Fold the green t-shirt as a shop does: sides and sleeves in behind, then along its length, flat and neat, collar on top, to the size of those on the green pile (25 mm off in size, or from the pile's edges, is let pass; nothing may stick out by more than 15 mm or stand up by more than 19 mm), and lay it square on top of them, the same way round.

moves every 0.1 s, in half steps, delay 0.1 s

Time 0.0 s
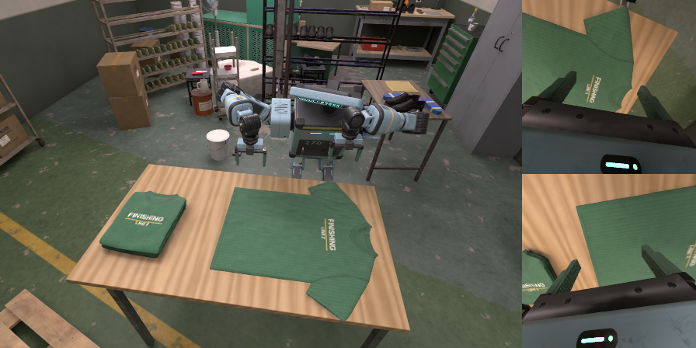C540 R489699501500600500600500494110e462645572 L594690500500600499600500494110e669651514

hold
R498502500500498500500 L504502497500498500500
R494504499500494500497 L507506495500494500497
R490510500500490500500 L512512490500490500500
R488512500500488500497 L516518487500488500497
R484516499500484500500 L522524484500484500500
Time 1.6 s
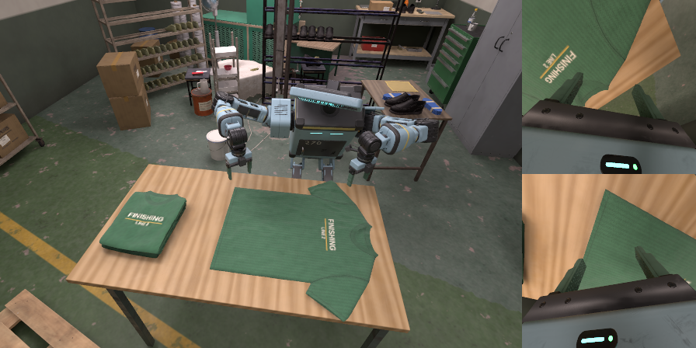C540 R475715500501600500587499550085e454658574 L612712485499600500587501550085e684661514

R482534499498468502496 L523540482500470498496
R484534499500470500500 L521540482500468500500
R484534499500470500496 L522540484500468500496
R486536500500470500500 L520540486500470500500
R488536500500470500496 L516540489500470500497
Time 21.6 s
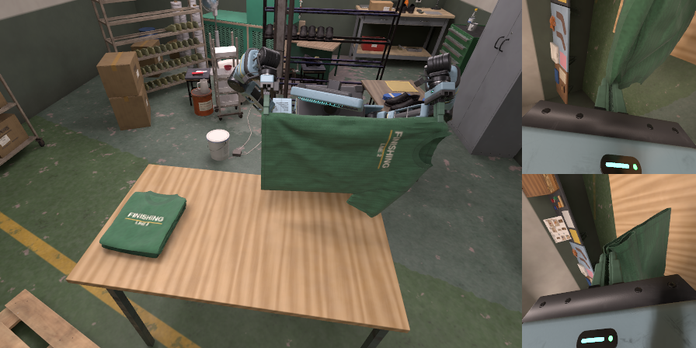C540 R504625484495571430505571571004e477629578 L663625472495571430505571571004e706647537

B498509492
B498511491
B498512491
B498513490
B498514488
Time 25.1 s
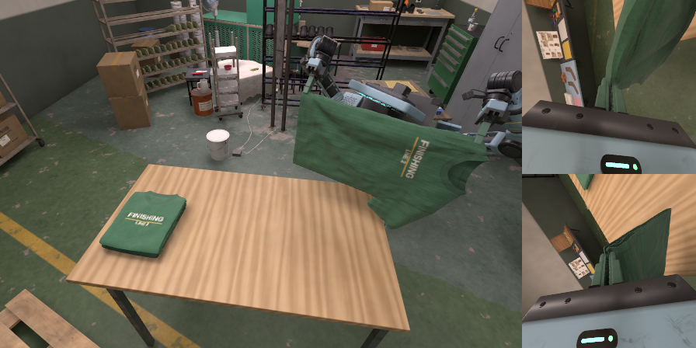C540 R548625532458571443542571557004e575629626 L676625437458571443542571557004e748647469

B495540468
B495540467
B495540467
B494540467
B494541467
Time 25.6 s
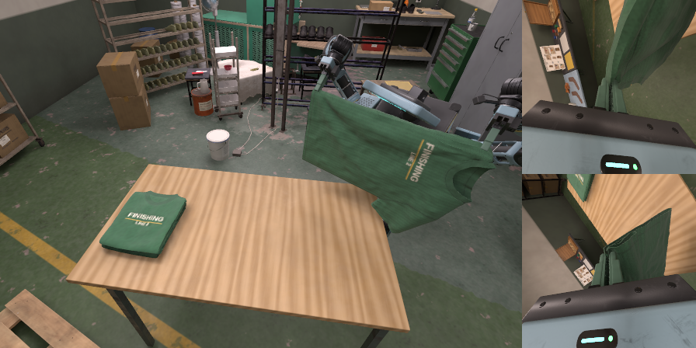C540 R561625538451571449549571551004e600629629 L676625428452571449549571551004e751647451

B495541467
B495541467
B495541467
B495541467
B495541467
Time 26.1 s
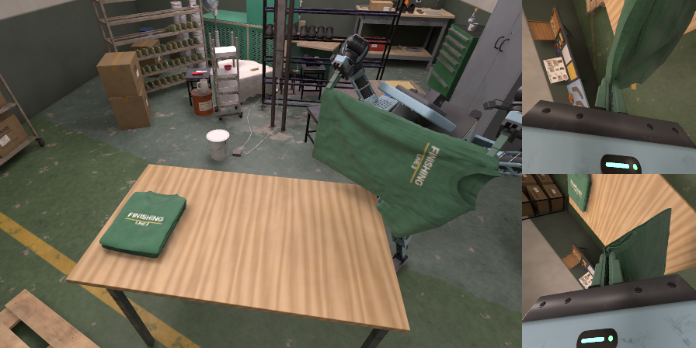C540 R576625543445571455555571545004e626629628 L676625419445571455555571545004e753647432

B494541466
B494541466
R500500500 B495540467
B495540468
B495540468
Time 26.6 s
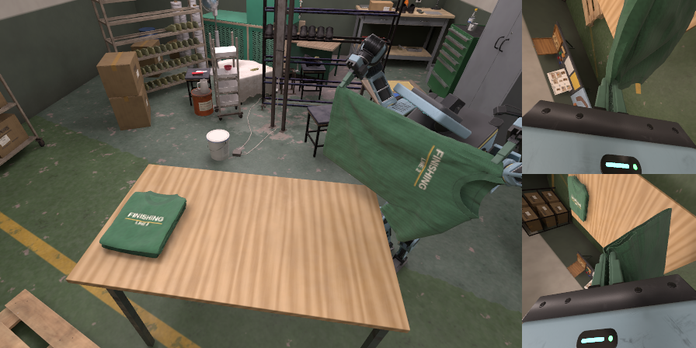C540 R591625547440571463560571537004e651629625 L674625411440571463560571537004e752647414

B495540467
B495539468
B495539468
B495539469
B495538469
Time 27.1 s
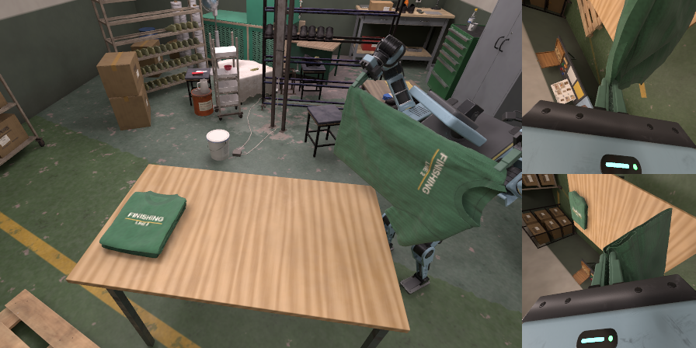C540 R605625548436571470564571529004e675629618 L671625403436571470564571529004e748647396

B495538469
B495537470
B495536470
B495536471
B495536471
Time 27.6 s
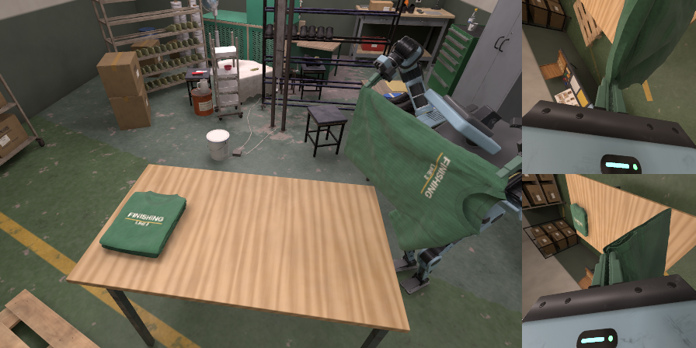C540 R619625548433571478567571522004e696629609 L667625396433571478567571522004e743647380

B495535472
B496534472
B496533473
B496532474
B495531475
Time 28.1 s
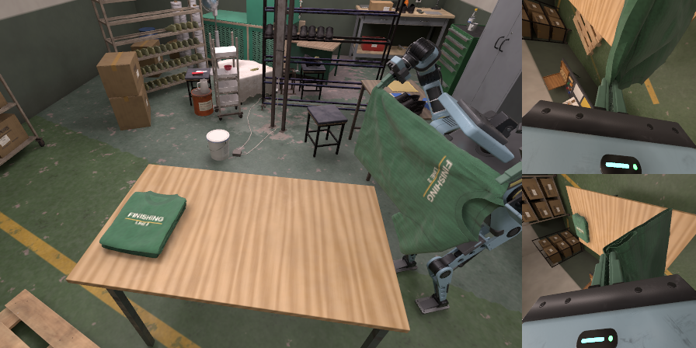C540 R632625546431571486569571514004e715629598 L663625390431571486569571514004e737647366

B495531475
B496530475
B496529476
B496528477
B496527478
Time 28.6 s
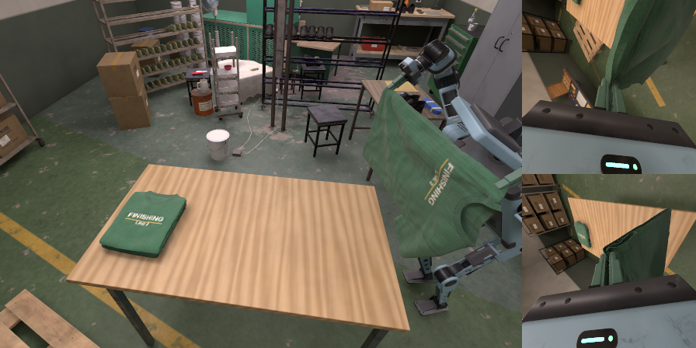C540 R643625543430571492570571507004e731629587 L659625385430571492570571508004e730647354

B497526479
B497525480
B497524481
B496523481
B496522482
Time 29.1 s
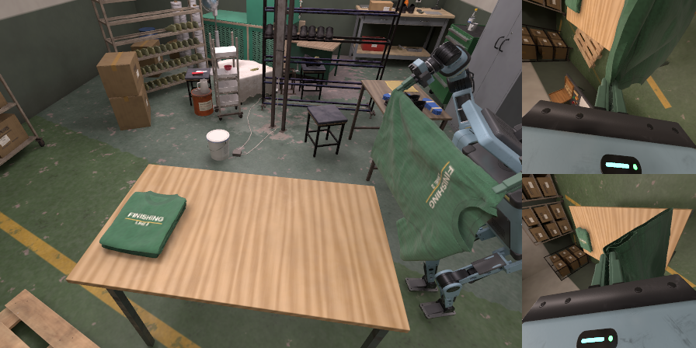C540 R651625540429571498571571502004e743629577 L654626381429571498571571502004e724647344

B497521483
B498520484
B498518485
B497517486
B497516487
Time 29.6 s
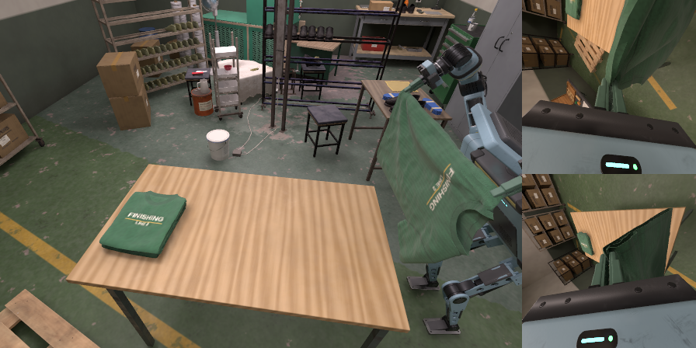C540 R658625537429571503571571497004e752629568 L651626378429571503571571497004e718647337

B498515488
B498514489
B498513489
B498511490
B499510492
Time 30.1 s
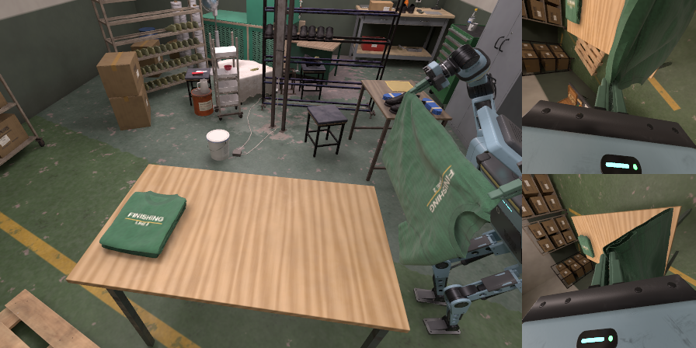C540 R663625535430571506570571494004e758629561 L649626376430571506571571494004e713647332

B499509493
B499507494
B499506495
B499505496
B499504497
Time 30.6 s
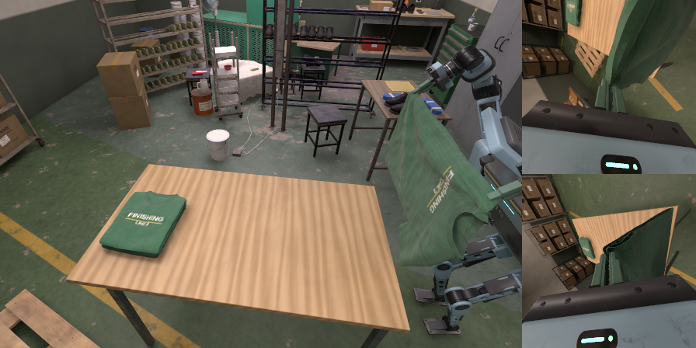C540 R666625533430571508570571492004e761629557 L647625375430571508570571492004e711647329

hold
hold
hold
hold
hold
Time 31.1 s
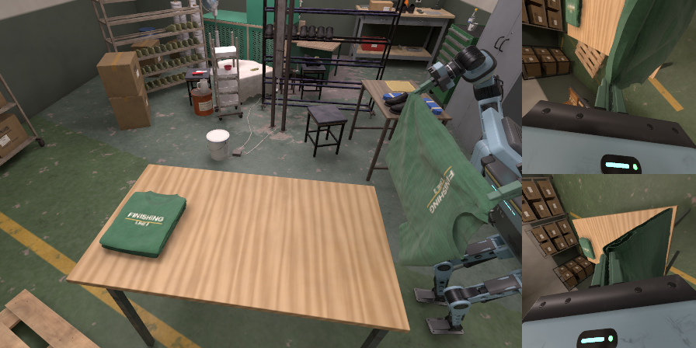C540 R667625533430571508570571492004e762629556 L647625375430571508570571492004e710647329

hold
hold
hold
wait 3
R502510500 L502510500
R506520501 L504520501
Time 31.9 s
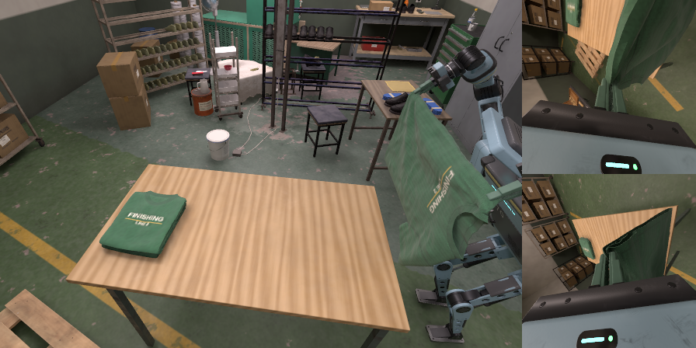C540 R667625533430571508570571492004e762629556 L647625375430571508570571492004e710647329

R508530501 L506530501
R513538502 L508538501
R514548501500500498500 L510550498500500498500
R514556501499500496500 L512558500499500496500
R516566501499502492500 L512566500499502492500
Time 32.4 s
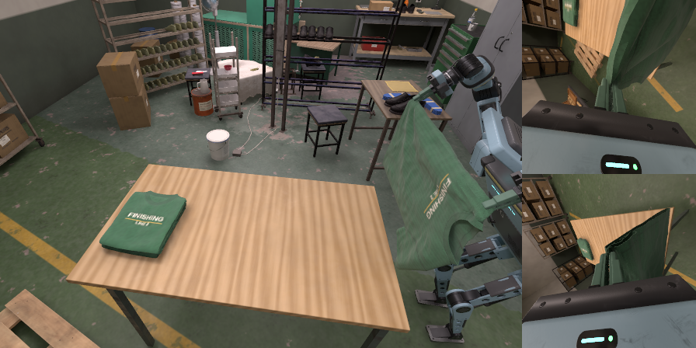C540 R669635533430571508570571492004e765633561 L649635375430571508570571492004e711653323

R520574500498502488500 L514574500498502488500
R522582500497500484500 L516582499497500484500
R523590502497500482500 L518588501497500482500e508532476
R521594502497502482500 L518594501499502482500e508532478
R520596500498502480500 L516596501498502480500e508534478
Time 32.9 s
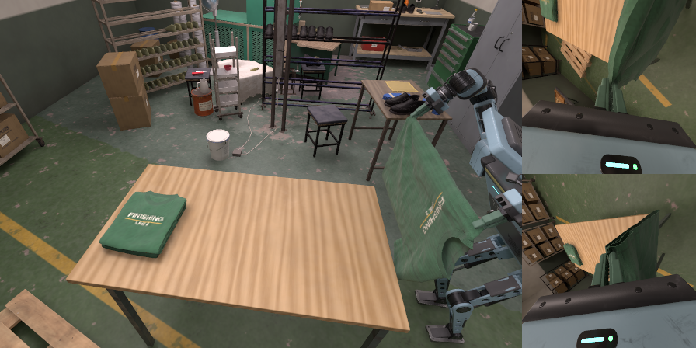C540 R674656533438578507578562490004e768641568 L653656375438578507578562490004e712662317

R518594501498502480500 L514594500498502480500
R516592501498502480500 L514592500496500480500
R514588501496500480500 L512588500496500480500
R513584502496500480500 L508584501496502480500
R510582500496502480500 L506580501498502480500
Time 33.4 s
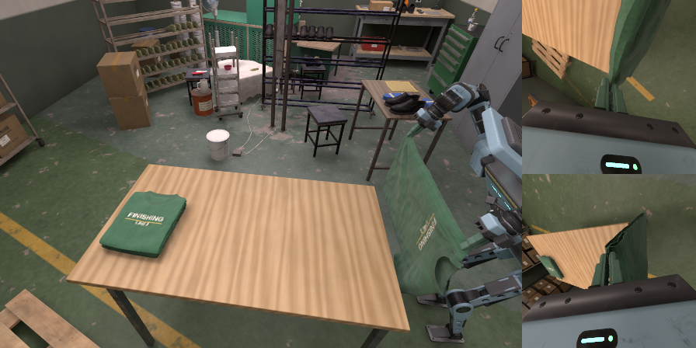C540 R679682533453588506587547488004e766647573 L656682375453588505588547489004e713671312

R506578501498502480500 L504576501498500480500e497518496
R502574502498500480500 L502574500496500480500
R500568502497500482500 L498570500496502480500
R498564502497500482500 L496564503499502482500
R494562503498502480500 L494560503499500482500
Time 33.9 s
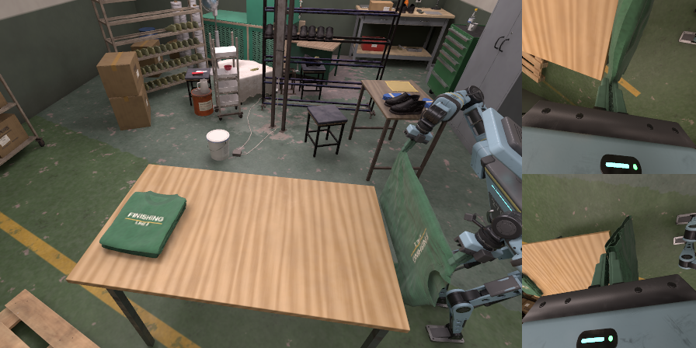C540 R680703533470595503594530487004e760650574 L657703376471596503595529487004e711677312

R490558502498502480500 L490558502496500480500
R488554502497500482500 L488554502496500480500
R486550502497500482500 L486550502497500482500
R484546503496500480500 L482546503497502482500e477508518
R480542502499500482500 L478542502499502482500e474506523
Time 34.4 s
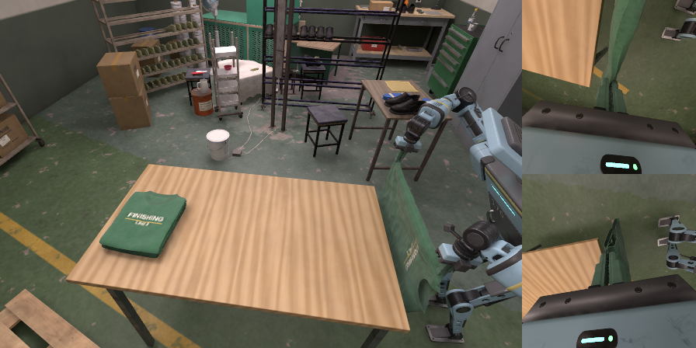C540 R678719534488599501598512485004e749651571 L654719376488599501598512486004e706682315

R476540502499502484500 L476540502499500482500e472510525
R472536505498502490500 L472536503498500490500e477510520
R469532506 L469532506
R466528504 L467528506
R462526505 L462528505
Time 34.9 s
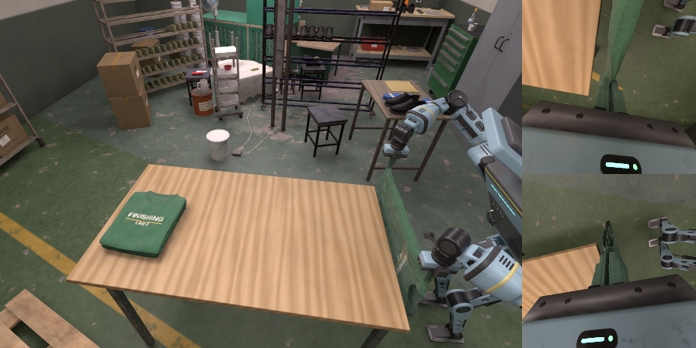C540 R671730535500600500599500484004e737653566 L647730378500600500599500485004e699684321

R458524505 L458524505
R456522506 L456520506
R454520506 L454518506
R452518506e463528486 L453518508
R450516507e464538490 L451516509
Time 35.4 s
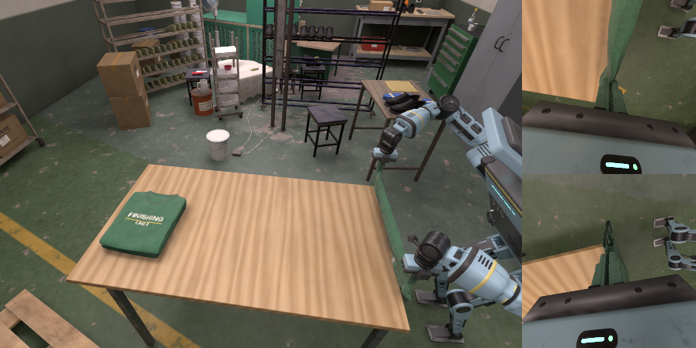C540 R659736537500600500599500484004e727657562 L635736379500600500599500485004e693687328

R450514507e466540490 L450514507
R450512507e465538486 L450512507
R452510506500498500500e464532480 L452510506
R456508506e468528479 L456508506
R460508505e472530483 L460508505
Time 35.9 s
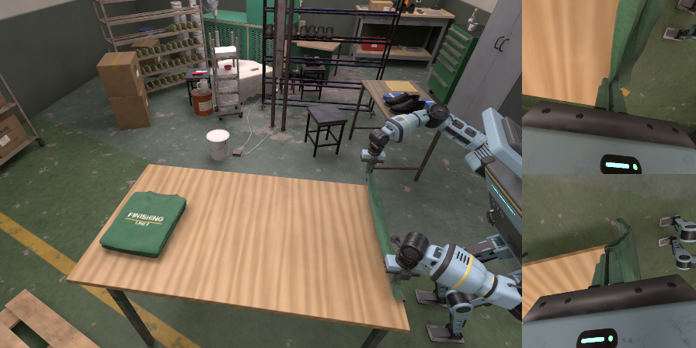C540 R646740539500600500599500485004e717667558 L622740381500600500599500485004e686689339

R464508504 L464506504
R467508506 L468506504
R472506505 L472506505
R478504502 L476504504
R482502503e488518490 L482502503
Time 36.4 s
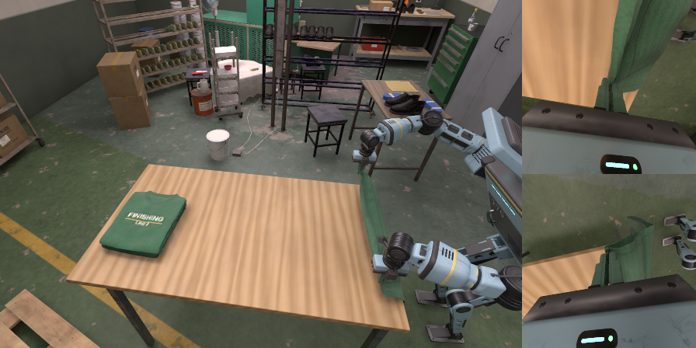C540 R636742540500600500599500485004e710673552 L612742383500600500599500485004e682690349

R486502502e491518494 L486502502
Re498510498 L492500501
hold
hold
hold
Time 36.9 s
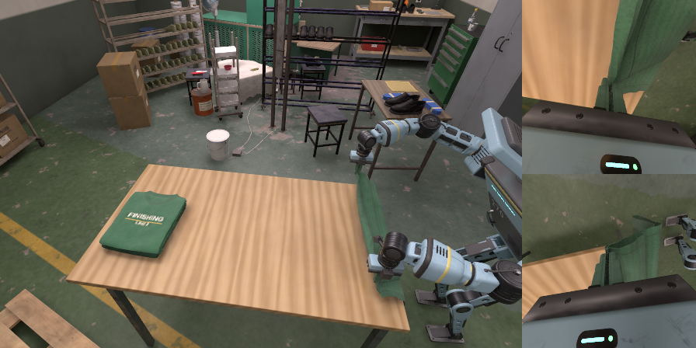C540 R633743541500600500599500485004e708676551 L609743383500600500599500485004e680690353

hold
hold
hold
B503500500
B511499500
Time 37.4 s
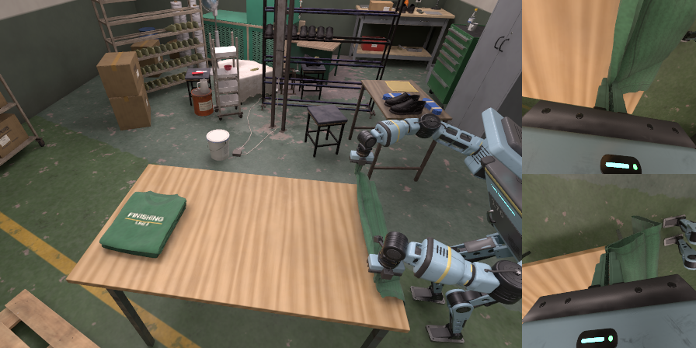C540 R633743541500600500599500485004e708676551 L609743383500600500599500485004e680690353

B523499500
B535499500
B544499500
B552498500
R498500500 B558498500
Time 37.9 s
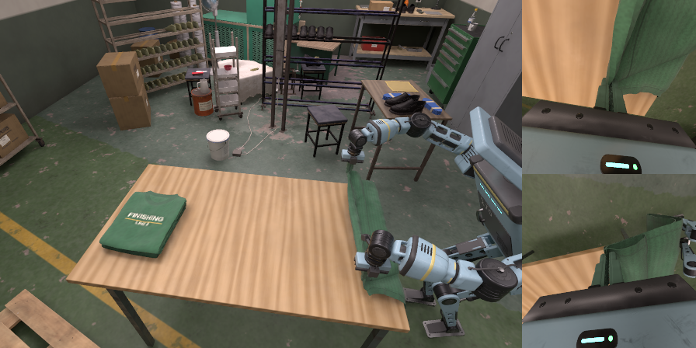C540 R619743543500600500599500485004e694676553 L595742385499600500599501485004e666690355

B562498500
B564498500
B564498500
B562498500
B558498500
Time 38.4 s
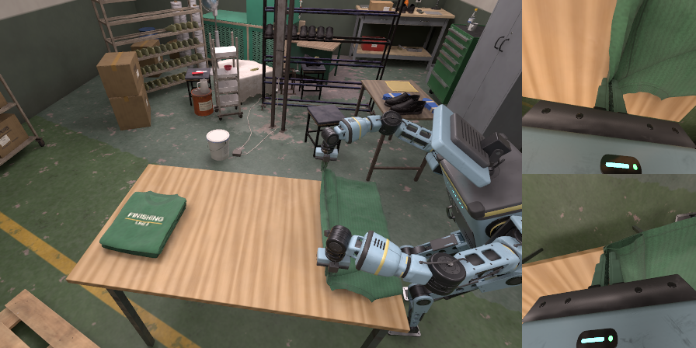C540 R585743548500600500599500485004e660676558 L561743391500600500599500485004e632690360

B552498500
B544499500
B535499500
B525499500
B513499500
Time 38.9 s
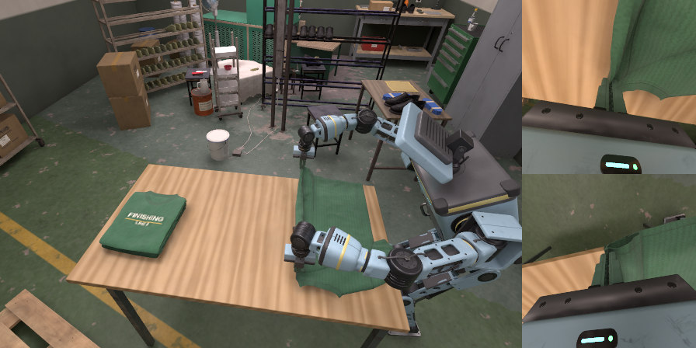C540 R558743552500600500599500485004e633676562 L534743395500600500599500485004e606690364

hold
hold
hold
hold
hold
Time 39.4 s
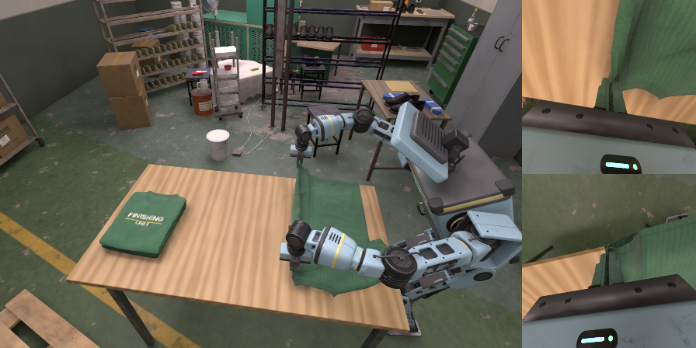C540 R556742553500600500599500485004e630676562 L532742395499600500599501485004e603690365

hold
hold
hold
hold
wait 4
R496502501500500502500 L496502501
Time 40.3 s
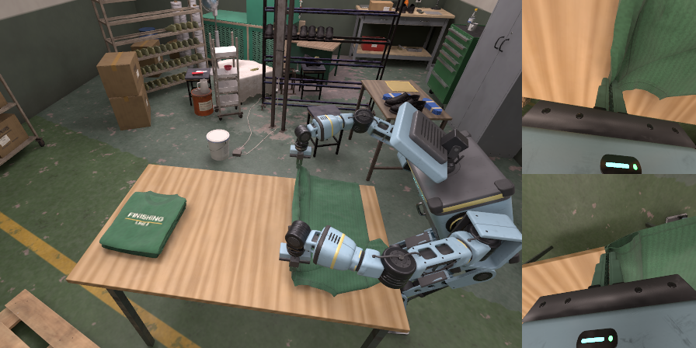C540 R555743553500600500599500485004e630676562 L531743395500600500599500485004e602690365

R490504502501500504500 L490504502500500502500
R484508503501500506500 L484508501501500504500
R478510504501500508500e498518500 L478510502501500504500
R476512504502500510500 L476512502501500504500
R474516505502500512500 L474514503499500506500
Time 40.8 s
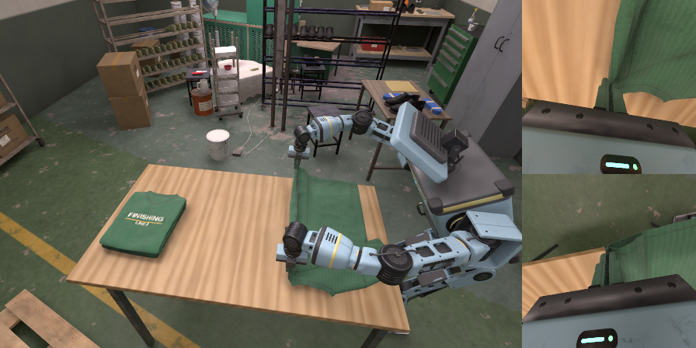C540 R551744553494600501599506485004e630678562 L527744396497600501599503485004e602691368

R474516503502500514500 L476516502499500506500
R476518504500500512500 L476518502501500506500
R478520504500500512500 L478518502501500506500
R478522504502500512500 L480518502501500506500
R478522504502500512500e500518502 L480520502501500506500
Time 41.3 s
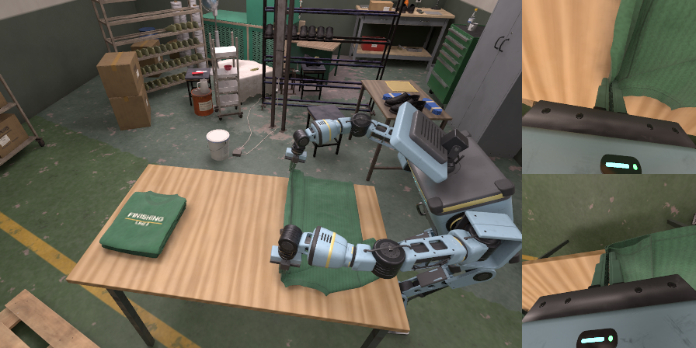C540 R545750554483599502597517486004e629682562 L521749396492600501599509485004e600693375

R480522502502500512500e501520504 L480522502501500506500
R482522503502500512500 L482520501
R484522503502500512500 L486520500499500504500
R488516502502500510500 L490514502
R492512501501500506500 L492512501501500504500
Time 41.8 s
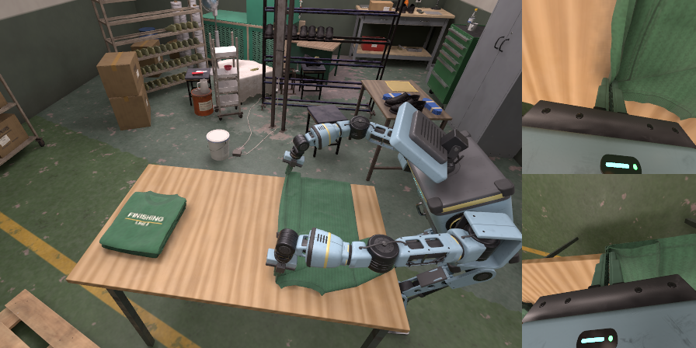C540 R540756555473596504595528486004e629686563 L516755397487599501598513485004e599696381

R496506501
hold
hold
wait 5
R500500500500500500510 L500500498500500500510
R500500500500500500508 L500500498500500500508
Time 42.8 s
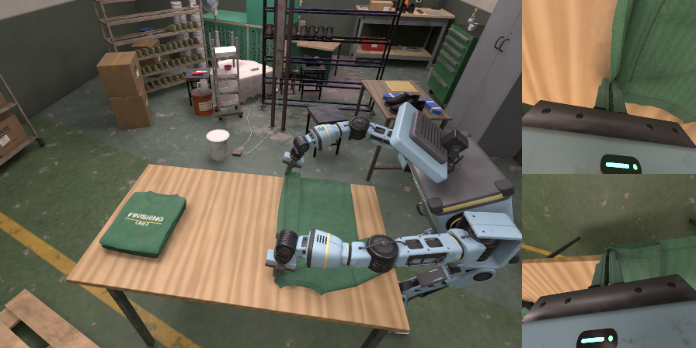C540 R539757555471596505595529486004e629687563 L516756397486599502598514485004e599697382

R498498500500500500518 L500498500500500500511
R498496500 L500496502
R500496500500500500523 L500496500500500500521
R500496500 L500496500
R500496500500500500533 L500496500500500500531
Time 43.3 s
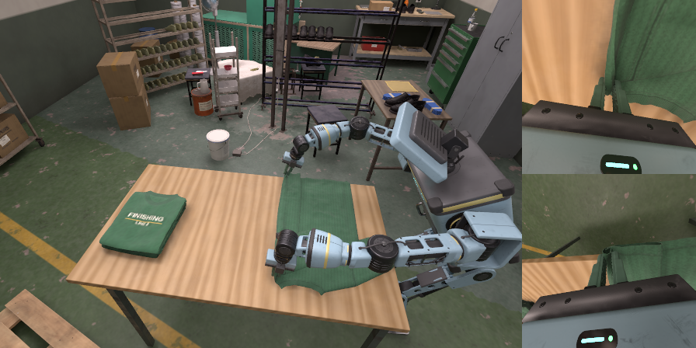C540 R539756555471596504595529486012e629687563 L516755397486599502598514485014e599697382

R500496500
R500496500 L500496500
R500490500 L500490500
R502482500 L500482500
R504472499 L502472500
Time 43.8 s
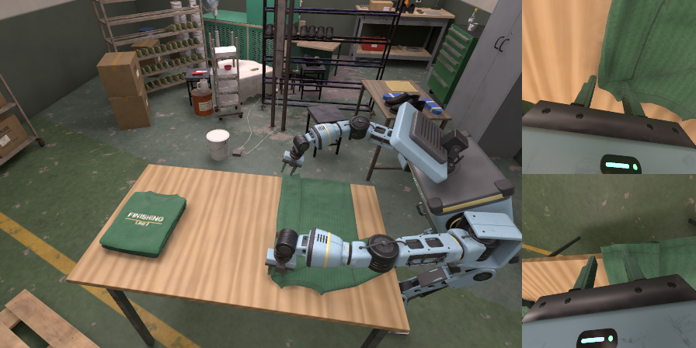C540 R539754555471596504595529486045e629686563 L515753397486599502598514485045e599696381

R506466499 L506464499
R508462499 L508462499
R510462500 L510462498
R512462500 L514462500
R516462499 L516462497
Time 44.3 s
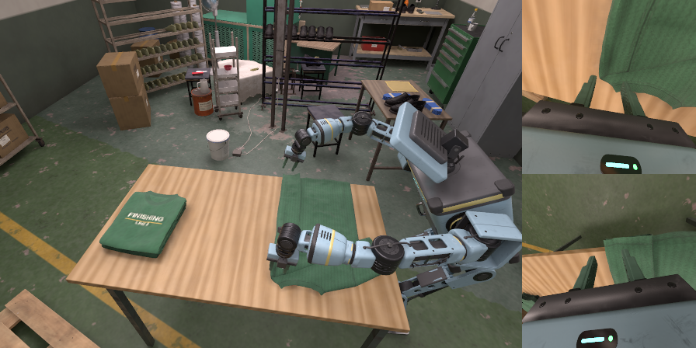C540 R541745555471596504595529486045e631681565 L517744397486599502598514485045e600691376

R514468498 L514470498
R512478498 L512478500
R506490499 L506490499
hold
hold
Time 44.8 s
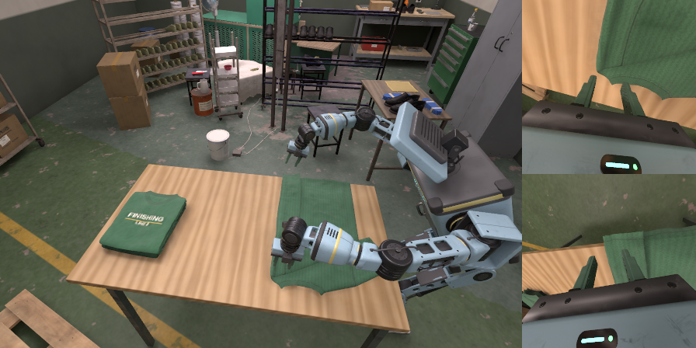C540 R544738555471596504595529486045e634676567 L520737396486599502598514485045e601688370

hold
hold
B500504499
B501510499
B501517498
L499502496 B502524497
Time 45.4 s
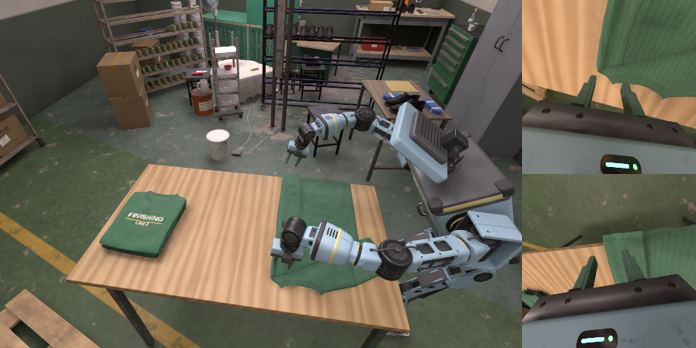C540 R544738554471596504595529486045e634676566 L520737395486599502598514485045e601688369

B503528496
B503531495
B503533495
B503532495
B502530496
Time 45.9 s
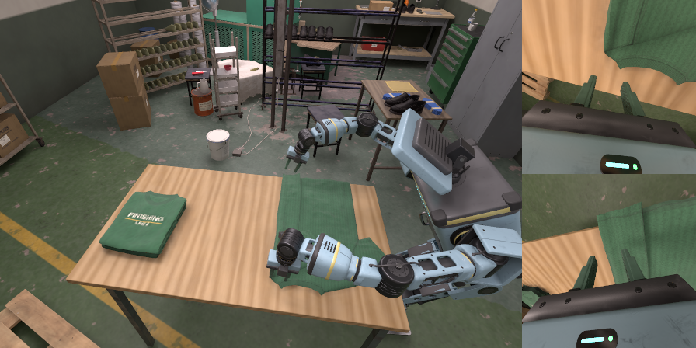C540 R542738540471596505594529484045e632676551 L516737382486599502598514484045e596688355

R500500502 B502526497
B502521497
B502516498
B501509499
hold
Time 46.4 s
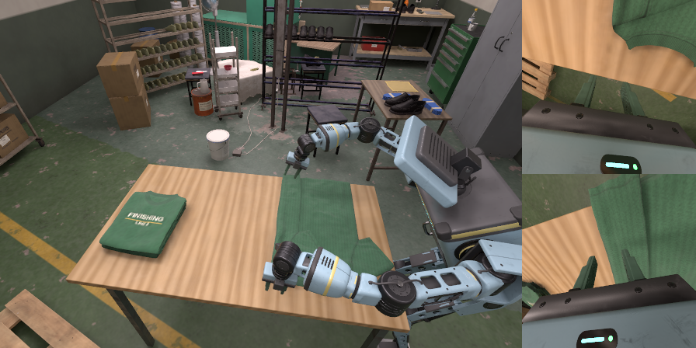C540 R540738529472596505594529483045e631676539 L512737371486599502597514482045e592688343

hold
R507500503 L509498506 B500500500
R513500502500500498500 L518500509
R518498501 L528500511500500498500
R525500504500500498500 L538500518
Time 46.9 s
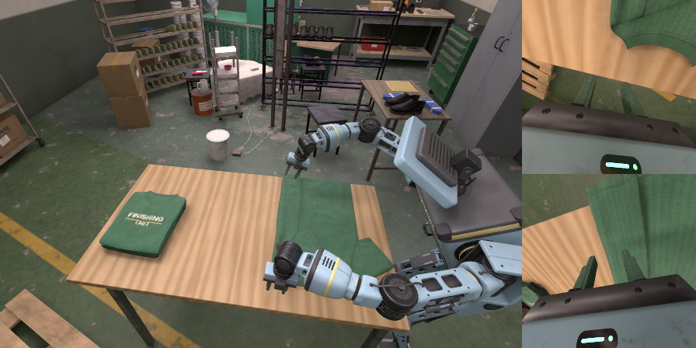C540 R542738529472596505594528483045e632676539 L514737372486599502597514482045e592688340

R534500508499500496500 L549500526500500498500
R540500507499500494500 L558500528
R546498506499498494500 L567500533499498496500
R550500507499498494500 L574500538
R554500509499500494500 L578500539501500496500
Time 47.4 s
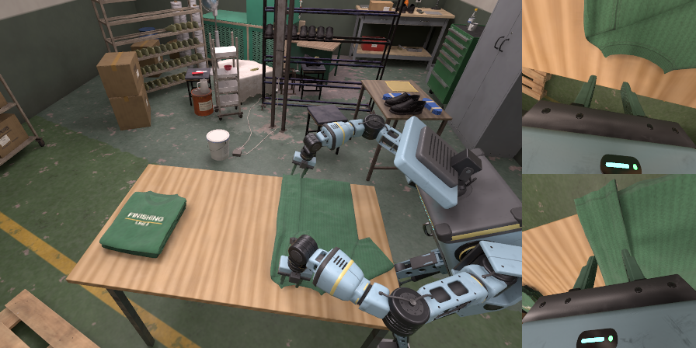C540 R551738530475597504595525484045e638674545 L528737379488599501598513483045e595687330

R554500509499500494500 L580500539501500496500
R554502507499498494500 L582502538
R554502507499500494500 L580504537499500496500
R554502507499500494500 L580504537
R554502507499498494497 L582504536499498496500e502492498
